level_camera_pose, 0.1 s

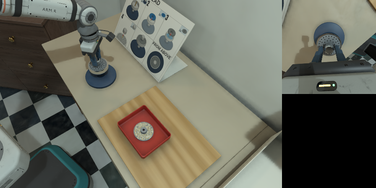R -191 593 575, 0 100 0, -20 0 -98, 38. Camera 709, 1 83 55, 100 -1 0
R452648394500600500480500402038

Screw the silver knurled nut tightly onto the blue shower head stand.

R452648394500600500480500402000
